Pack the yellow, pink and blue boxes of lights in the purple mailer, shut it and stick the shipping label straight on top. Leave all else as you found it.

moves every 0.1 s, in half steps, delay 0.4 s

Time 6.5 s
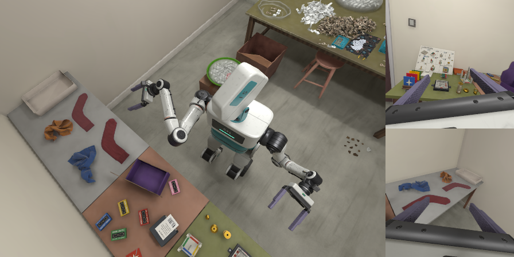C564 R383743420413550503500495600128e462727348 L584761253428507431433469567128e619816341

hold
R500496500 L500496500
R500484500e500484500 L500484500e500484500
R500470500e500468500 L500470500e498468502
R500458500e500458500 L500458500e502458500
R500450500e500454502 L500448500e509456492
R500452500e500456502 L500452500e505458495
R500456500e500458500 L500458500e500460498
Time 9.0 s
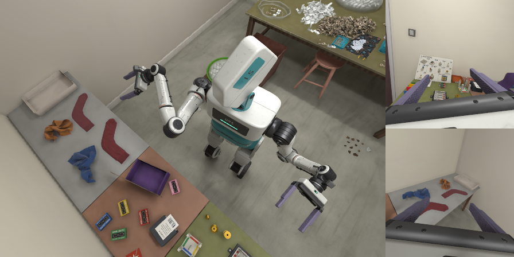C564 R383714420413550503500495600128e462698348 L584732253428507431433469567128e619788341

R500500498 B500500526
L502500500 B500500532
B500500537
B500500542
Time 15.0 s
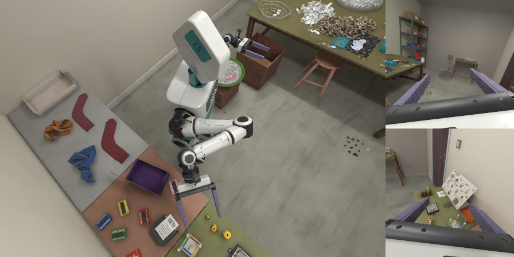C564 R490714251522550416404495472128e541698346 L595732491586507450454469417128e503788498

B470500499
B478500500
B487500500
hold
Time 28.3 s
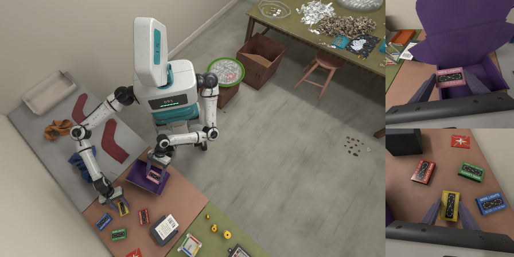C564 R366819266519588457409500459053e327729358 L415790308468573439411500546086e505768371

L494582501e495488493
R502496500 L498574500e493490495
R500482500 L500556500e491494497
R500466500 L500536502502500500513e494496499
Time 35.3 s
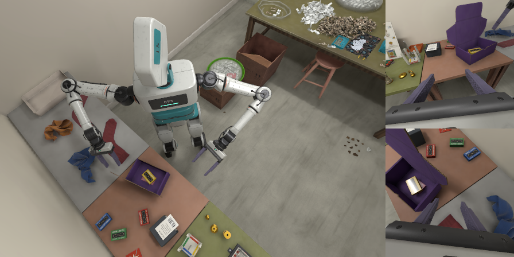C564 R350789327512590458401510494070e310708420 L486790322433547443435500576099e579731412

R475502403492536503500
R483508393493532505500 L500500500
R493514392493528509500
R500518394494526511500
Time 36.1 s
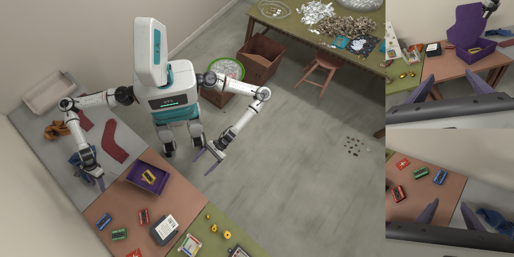C564 R335788291487586450410512543070e310715393 L486790322433547443435500576099e579731412

R510526397495518515500e579526397
R510536405496516513500
R504542428497512509500
R496546456497506507500
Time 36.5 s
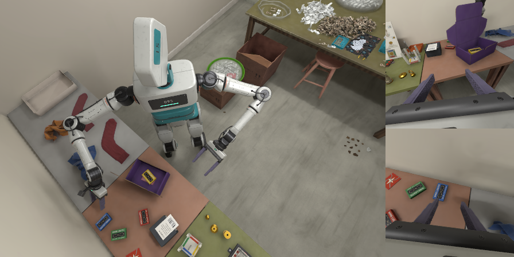C564 R337794267471583452418505558070e319722368 L487790322433547443435500576099e579731412

R494530479
hold
hold
R500502502500500500500
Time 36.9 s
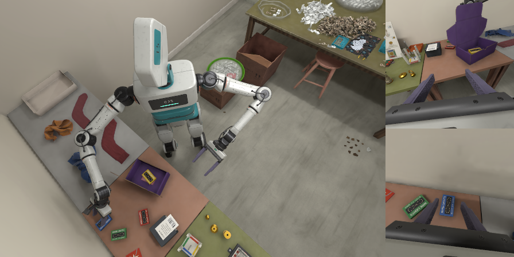C564 R338802249460580455426500567070e337728348 L487790322433547443435500576099e579731412

R500504500
R498518498
R497534494
R495544495
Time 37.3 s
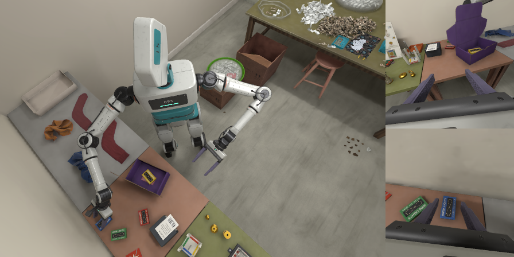C564 R338804248459579454425500567070e340730346 L487790322433547443435500576099e579731412

R495546495500498500495
R495544495
R497538494
R499520496
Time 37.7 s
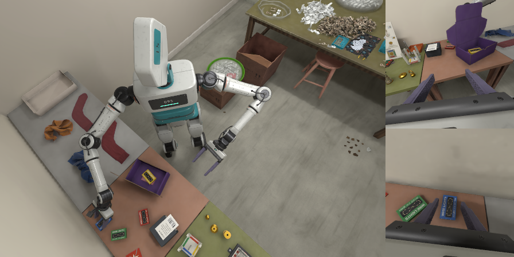C564 R337809247459579454426500567070e341732346 L486790322433547443435500576099e579731412

R500506500500500500496
hold
R500500500500500500495
hold
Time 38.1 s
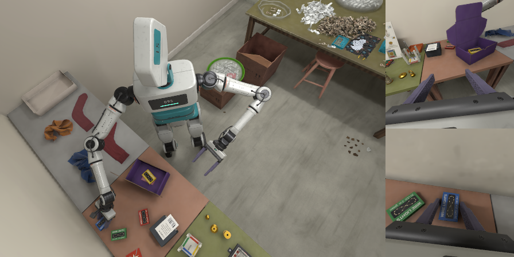C564 R336818246459579454425500566065e345737344 L486790322433547443435500576099e579731412

R500500500500500500495
hold
R500500500500500500495
hold
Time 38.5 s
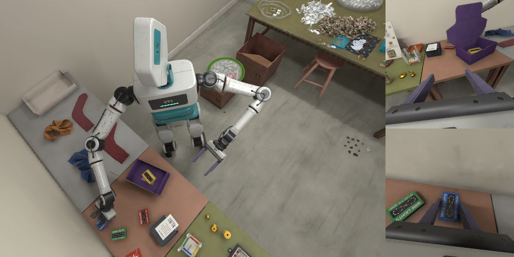C564 R336819246459579454425500566056e345737344 L486790322433547443435500576099e579731412

R500496500500500500495
R500482500
R500466500
R500460500
R498464500
R500478500
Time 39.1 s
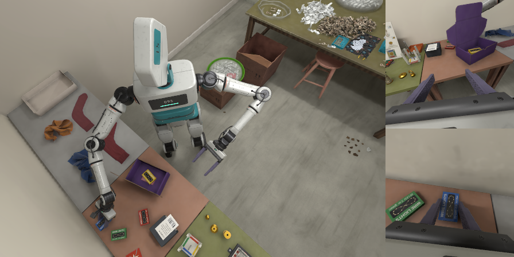C564 R336818246459579454425500566053e345737344 L486790322433547443435500576099e579731412

hold
hold
hold
R493492528503490495500
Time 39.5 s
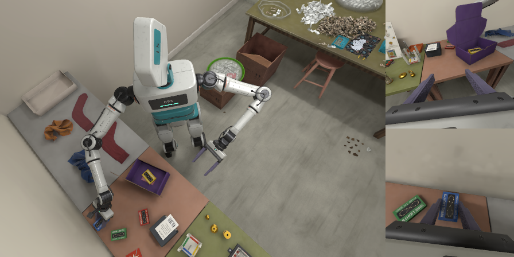C564 R336811246459579454425500566053e342734345 L486790322433547443435500576099e579731412

R484484558507480493500
R476476581508474488500
R476472596512470486500
R477470601514466485500
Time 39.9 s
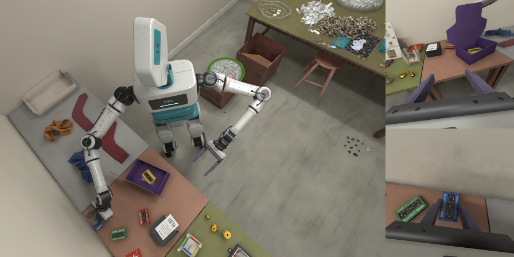C564 R336810246460579454424500565053e342733345 L486790322433547443435500576099e579731412

R479470601512466486500
R481472603512466486500
R483472602512464486500
R489472601510464486500
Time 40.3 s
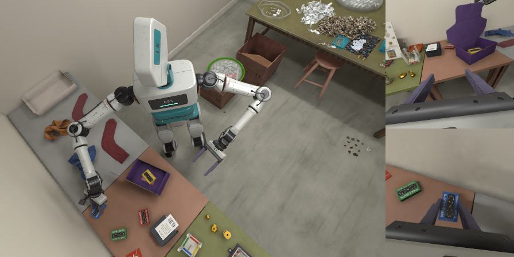C564 R331803268479586453411504546053e320725368 L486790322433547443435500576099e579731412

R494472603510464488500
R502472603510464488500e485476588
R508474602508464486500e493482587
R518476600506462487500e498484584
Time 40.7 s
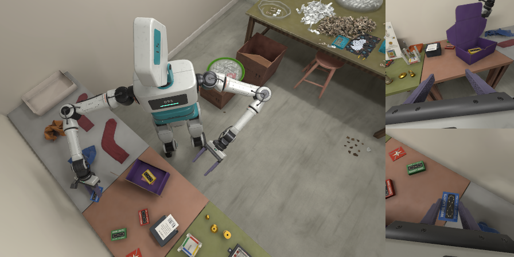C564 R327797287498590456404509525053e312718385 L486790322433547443435500576099e579731412

R529478598504462487500
R550480591500462488500
R567484582496462490500
R586488562493464493500
